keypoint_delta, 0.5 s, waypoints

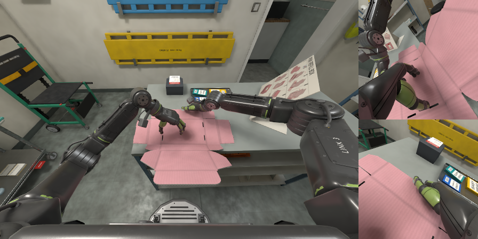R 68 527 466, -26 95 -18, -20 13 97, 0, tips 64 95 79, 23 80 105, 5 84 111, -13 79 106, -32 68 91. L -37 471 335, -1 100 -1, -100 -1 -3, 78, tips 15 0 125, 23 -93 126, 7 -93 125, -10 -41 66, -21 -39 60. Base. Head 0 49. Camera 1389, 0 75 66, 100 0 0

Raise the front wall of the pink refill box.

R501500501500501500500501500t501500500i500500500m500500500l500500500 L512557506495501504507500499t500503500i500497500m500497500r500500499l499500500
